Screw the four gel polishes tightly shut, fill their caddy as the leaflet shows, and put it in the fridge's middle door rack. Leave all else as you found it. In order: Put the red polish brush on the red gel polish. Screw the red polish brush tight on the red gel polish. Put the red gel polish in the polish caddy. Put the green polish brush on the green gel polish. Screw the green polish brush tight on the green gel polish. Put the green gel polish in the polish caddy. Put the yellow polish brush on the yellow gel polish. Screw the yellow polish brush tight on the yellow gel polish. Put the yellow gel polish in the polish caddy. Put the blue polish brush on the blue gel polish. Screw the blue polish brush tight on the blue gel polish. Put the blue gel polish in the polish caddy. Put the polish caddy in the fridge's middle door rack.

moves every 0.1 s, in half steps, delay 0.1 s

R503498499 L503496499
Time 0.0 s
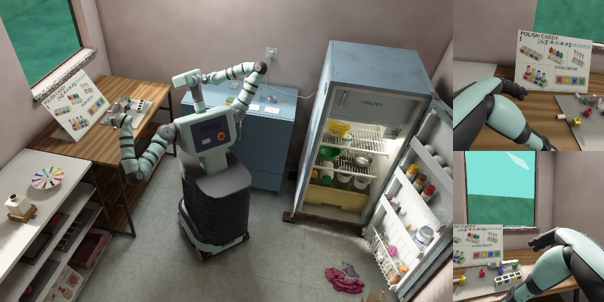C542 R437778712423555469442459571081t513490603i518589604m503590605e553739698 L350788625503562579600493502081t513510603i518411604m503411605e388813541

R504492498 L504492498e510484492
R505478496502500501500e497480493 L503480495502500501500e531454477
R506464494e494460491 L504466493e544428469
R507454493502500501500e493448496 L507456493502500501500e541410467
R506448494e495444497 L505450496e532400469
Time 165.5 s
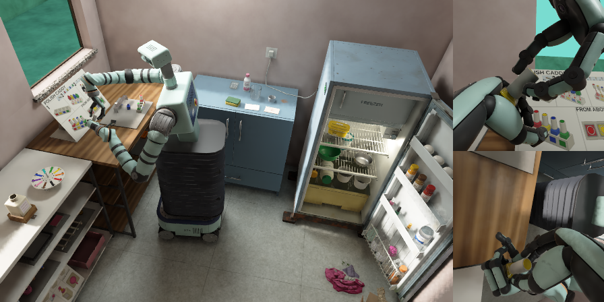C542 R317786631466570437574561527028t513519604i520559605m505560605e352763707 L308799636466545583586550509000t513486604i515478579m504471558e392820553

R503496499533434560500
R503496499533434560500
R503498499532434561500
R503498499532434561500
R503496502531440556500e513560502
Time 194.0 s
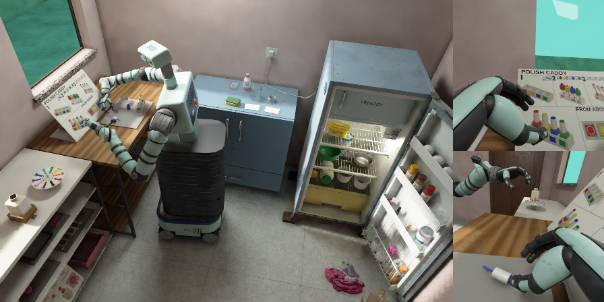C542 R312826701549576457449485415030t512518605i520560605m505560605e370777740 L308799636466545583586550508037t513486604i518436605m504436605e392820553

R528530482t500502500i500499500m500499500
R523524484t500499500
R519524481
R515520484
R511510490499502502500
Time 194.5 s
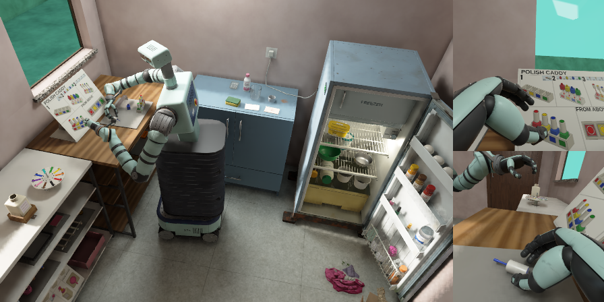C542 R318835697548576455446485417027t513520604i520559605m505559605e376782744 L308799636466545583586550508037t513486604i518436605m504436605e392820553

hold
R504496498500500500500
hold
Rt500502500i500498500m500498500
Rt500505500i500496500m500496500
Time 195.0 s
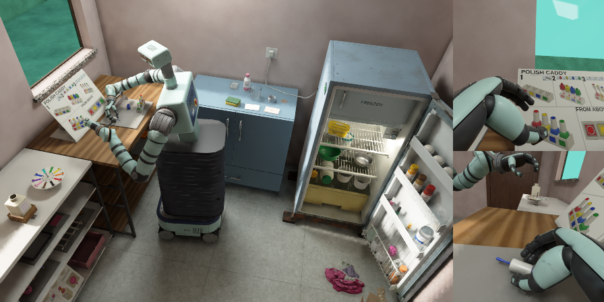C542 R319836696547576455446484417027t513520604i520559605m505559605e377783744 L308799636466545583586550508037t513486604i518436605m504436605e391820553

Ri500496500m500496500
Rt500504500i500496500m500496500
Rt500504500i500496500m500496500
Rt500504500i500496500m500496500
Rt500504500i500495500m500495500
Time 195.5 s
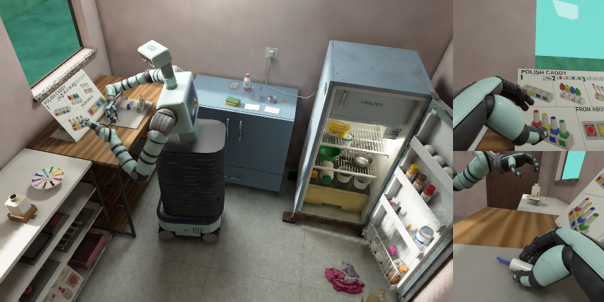C542 R319836696547576455446484417015t513526605i520553605m505554605e377783744 L308799636466545583586550508037t513486604i518436605m504436605e391820553

Rt500499500i500495500m500501500
Rt500503499i500499500m500499499
R503498499t500509497i499498499m500496498
Rt501514496i499497498m500494498
Rt501511497m500495498
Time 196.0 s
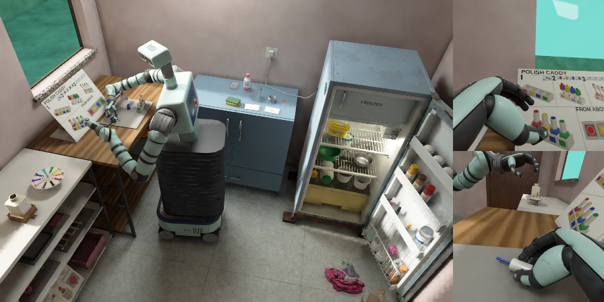C542 R319836696547576455446484417012t513527604i520551605m505553605e377783744 L308799636466545583586550508037t513486604i518436605m504436605e392820553

hold
hold
R504470501498496503500i499495499
R507446504496492509500m499494498
R512450515492480523500t500510497
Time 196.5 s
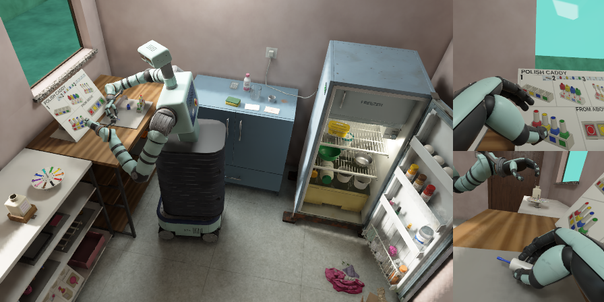C542 R319832696546576455448482416012t513527604i520551605m506553605e378782745 L308799636466545583586550508037t513486604i518436605m504436605e391820553

R518466524488468537500t500512496i499495498
R520474528485464545500t501513496i499494498m500493498
R520478528485462545500m500493497
R520482528485462545500
R520482528485462545500
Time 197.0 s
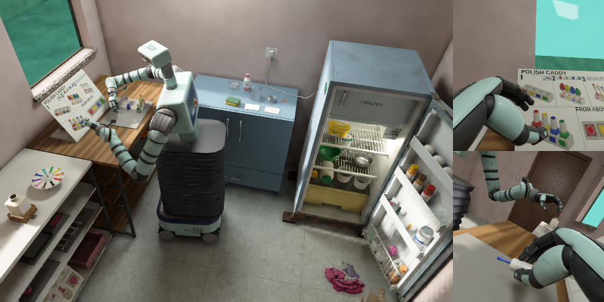C542 R323824704529586457487459410011t513528604i520551605m505552605e380778750 L308799636466545583586550508037t513486604i518436605m504436605e391820553

R522480529485462545500
R522482529485462545500
R522482529485462545500
R520482528485462545500
R519482529485460545500
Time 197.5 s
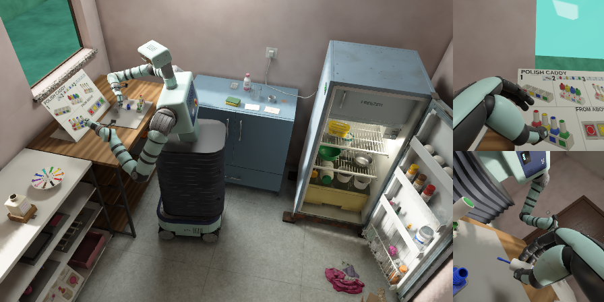C542 R328820712506586450539452422011t513527604i520551605m505552605e383774753 L308799636466545583586550508037t513486604i518436605m504436605e391820553

R520482528485460545500
R520482528485462545500
R521484530485462545500
R521484530487462546500
R519484529487462546500
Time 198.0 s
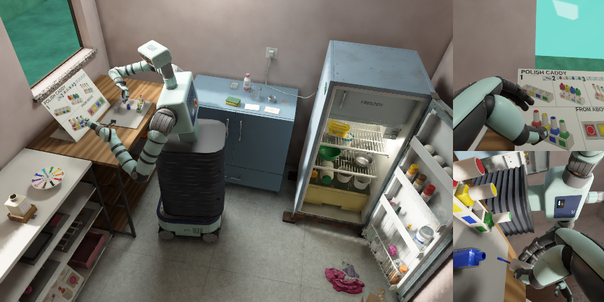C542 R332816720491577437582470451011t513527604i520551605m505552605e385769756 L308799636466545583586550508037t513486604i518436605m504436605e391820553

R519484526486464543500
R515486524487466539500
R512500518490474530500
R509512508495486518500
R505510503497494508500
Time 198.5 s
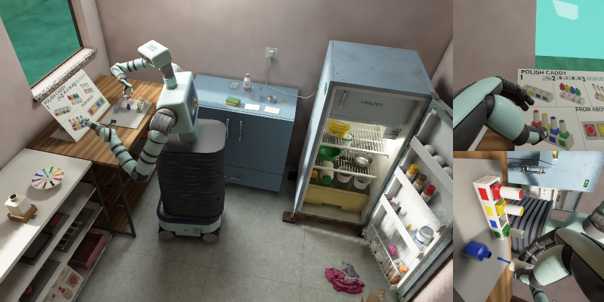C542 R336815727486565425598498479011t513527604i520551605m505552605e388763759 L308799636466545583586550508037t513486604i518436605m504436605e391820553

hold
hold
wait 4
R501496496
Rt500513496
hold
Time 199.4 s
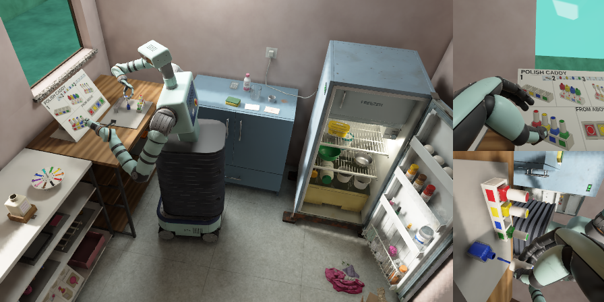C542 R336816727486564424598499481011t513527604i520551605m505552605e388764759 L308799636466545583586550508037t513486604i518436605m504436605e391820553

R503496499
R503496499502500501500
R503498499505496503500
R502500501507494504500
R502498501505498503500
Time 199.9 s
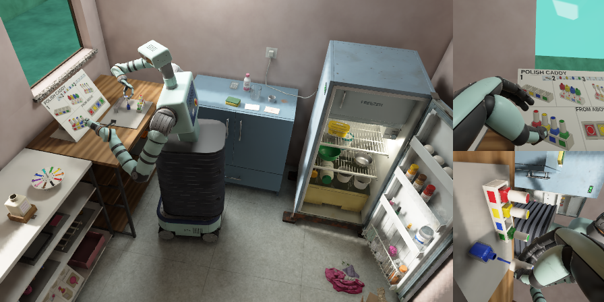C542 R336816727486565425598501483011t513527604i520551605m505552605e388764759 L308799636466545583586550508037t513486604i518436605m504436605e391820553

hold
R504496498502500501500
hold
hold
hold
R502502497
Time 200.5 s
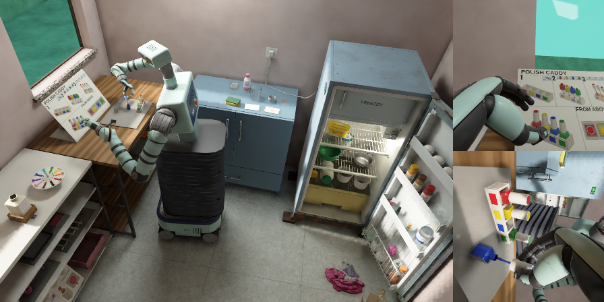C542 R336816728486566427599503483011t513527604i520551605m505552605e388763759 L308799636466545583586550508037t513486604i518436605m504436605e391820553

R502506497
R502506497
R502506497
R503508499
R503508499
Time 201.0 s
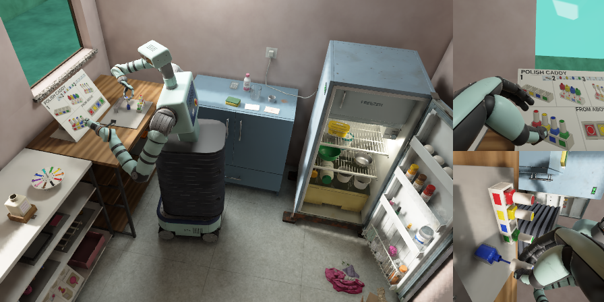C542 R336818728486566427599503483011t513527604i520551605m505552605e388764759 L308799636466545583586550508037t513486604i518436605m504436605e391820553

R502508497
R502506497
R504506498
R504508498
R501506498
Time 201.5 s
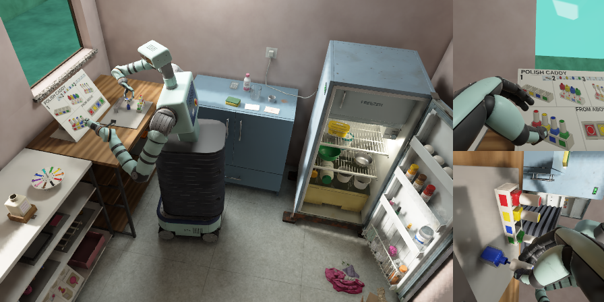C542 R336821728486566427599503483011t513527604i520551605m505552605e387766758 L308799636466545583586550508037t513486604i518436605m504436605e391820553

R501506498
R502506497
R502508497
R501508498
R503506499
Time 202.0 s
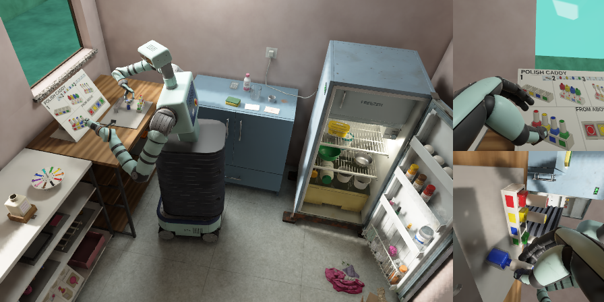C542 R336824728486566427599503483011t513527604i520551605m505552605e386767758 L308799636466545583586550508037t513486604i518436605m504436605e391820553

hold
hold
R507500497500528500500
R510502495500558500500
R512500496500568500500
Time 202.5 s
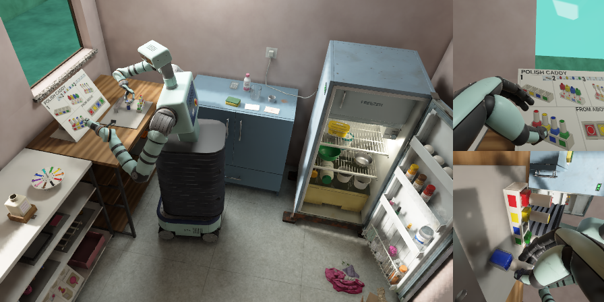C542 R336826728479566428597503475011t512527604i520550605m505552605e390769759 L308800636466545583586550508037t513486604i518436605m504436605e391820553

R510500495500568500500
R510498492500568500500
R508498491498570499500
R507498490497570501500
R507498490499564502500
